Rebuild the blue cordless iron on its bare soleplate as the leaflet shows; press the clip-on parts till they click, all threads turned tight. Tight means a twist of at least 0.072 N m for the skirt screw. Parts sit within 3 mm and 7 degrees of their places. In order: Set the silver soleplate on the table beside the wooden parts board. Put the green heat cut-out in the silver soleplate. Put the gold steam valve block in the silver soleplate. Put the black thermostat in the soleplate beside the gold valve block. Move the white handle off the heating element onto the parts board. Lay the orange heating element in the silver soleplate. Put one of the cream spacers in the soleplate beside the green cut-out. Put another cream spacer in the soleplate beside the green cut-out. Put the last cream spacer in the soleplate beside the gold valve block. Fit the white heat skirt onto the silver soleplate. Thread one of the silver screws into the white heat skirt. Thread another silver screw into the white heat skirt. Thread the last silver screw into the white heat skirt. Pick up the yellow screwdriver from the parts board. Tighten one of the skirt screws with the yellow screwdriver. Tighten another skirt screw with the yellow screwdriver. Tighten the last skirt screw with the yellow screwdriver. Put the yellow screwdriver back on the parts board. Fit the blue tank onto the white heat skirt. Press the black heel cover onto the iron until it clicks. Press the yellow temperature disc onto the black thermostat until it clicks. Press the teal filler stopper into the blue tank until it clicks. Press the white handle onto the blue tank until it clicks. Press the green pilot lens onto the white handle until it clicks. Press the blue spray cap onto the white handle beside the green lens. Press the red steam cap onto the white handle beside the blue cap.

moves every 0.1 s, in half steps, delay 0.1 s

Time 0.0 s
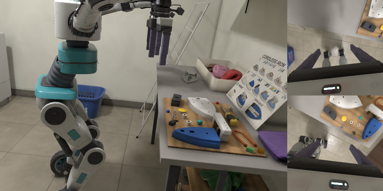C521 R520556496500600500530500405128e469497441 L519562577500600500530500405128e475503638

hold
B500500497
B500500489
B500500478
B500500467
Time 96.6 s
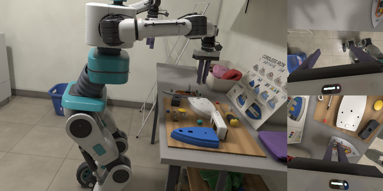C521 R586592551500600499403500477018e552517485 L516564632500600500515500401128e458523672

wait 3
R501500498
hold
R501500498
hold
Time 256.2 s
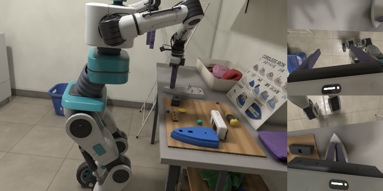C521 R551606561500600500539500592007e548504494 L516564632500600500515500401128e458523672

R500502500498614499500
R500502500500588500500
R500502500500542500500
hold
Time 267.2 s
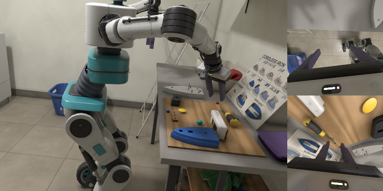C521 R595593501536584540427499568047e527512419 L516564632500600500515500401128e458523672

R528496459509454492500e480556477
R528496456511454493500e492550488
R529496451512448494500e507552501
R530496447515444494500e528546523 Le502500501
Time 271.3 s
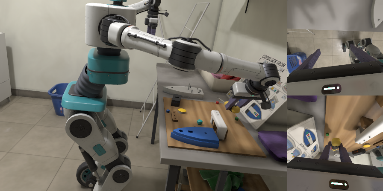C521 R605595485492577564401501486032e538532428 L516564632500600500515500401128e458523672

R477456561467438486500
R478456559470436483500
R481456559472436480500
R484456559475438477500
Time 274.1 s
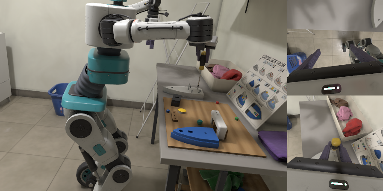C521 R588565567528574561591500458032e550517453 L516564632500600500515500401128e458523672

R500508500
hold
hold
R500508500499520502500
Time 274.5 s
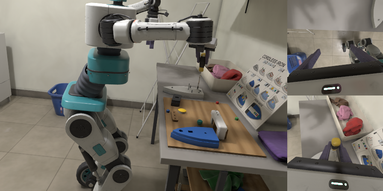C521 R588567567528574561591500458032e550518453 L516564632500600500515500401128e458523672

R501508498499540502500
R500506500499546502500
R501506498499548502500
R501506498499548502500
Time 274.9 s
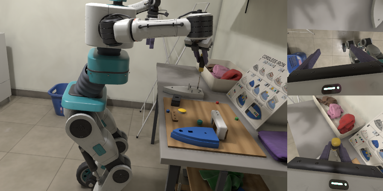C521 R588567567544574551576500435032e550514457 L516564632500600500515500401128e458523672

R501506498502550501500
R503506497502550501500
R501506498500546503500
R501506498500530503500
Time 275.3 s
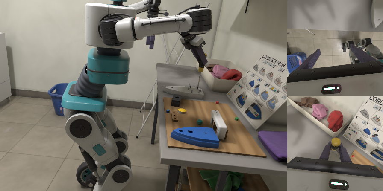C521 R588567567559574532548500413032e551511468 L516564632500600500515500401128e458523672

hold
hold
R501506498502524501500
R501506498500542503500
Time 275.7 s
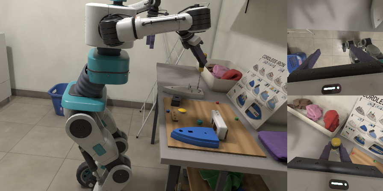C521 R588567566561574528541500409032e551510473 L516564632500600500515500401128e458523672

R500506500499530502500
R498506499502512501500
hold
hold
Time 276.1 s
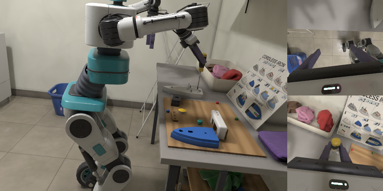C521 R588567566566574515523500403032e551509482 L516564632500600500515500401128e458523672

R502504501499494502500
R502502501499486502500
R500498500502488501500
R500494500
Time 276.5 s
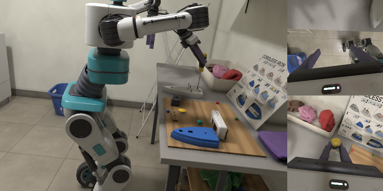C521 R588567566564574519529500404032e551509480 L516564632500600500515500401128e458523672

R500486500
R500482500
R501488498
hold
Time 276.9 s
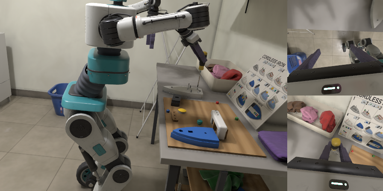C521 R588565566564574520530500405032e551508478 L516564632500600500515500401128e458523672

hold
hold
R499484489500504500500
R497470475500510500500
R493478448500518500500
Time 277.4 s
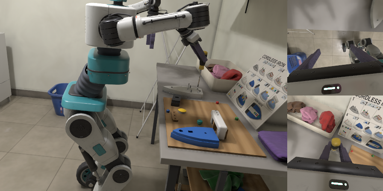C521 R588563565564574519529500404032e551507478 L516564632500600500515500401128e458523672

R490496430498524499500
R494510441498520499500
R496518466499514502500
R497516485
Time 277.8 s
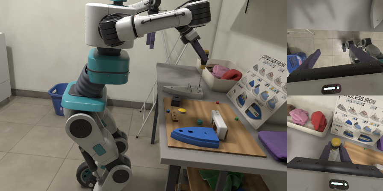C521 R587561554566574511516500401032e550505472 L516564632500600500515500401128e458523672

hold
R501500498
hold
hold
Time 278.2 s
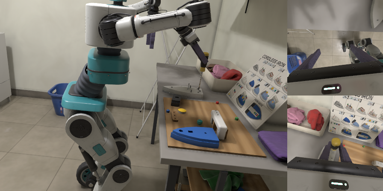C521 R586563551566575508512500401032e550505472 L516564632500600500515500401128e458523672

hold
R497510500501500498500
R496520499
R497522500
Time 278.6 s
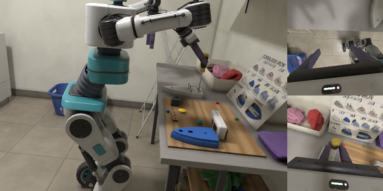C521 R586565551567574508512500401032e550506472 L516564632500600500515500401128e458523672

R500516500
R500510500
R497506500500500500500
hold
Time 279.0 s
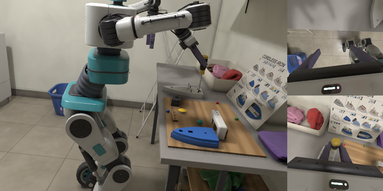C521 R586567551567573508512500401032e551507472 L516564632500600500515500401128e458523672

R500506500
R500506500500502503500
R500506500500522503500
R500506500499542502500
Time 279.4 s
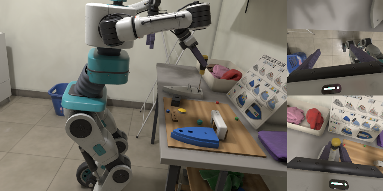C521 R586567551568573506509500400032e551507472 L516564632500600500515500401128e458523672

R499506502500552500500
R498506499502552501500
R500506497502552501500e485492573
R500506497502554501500e475476575
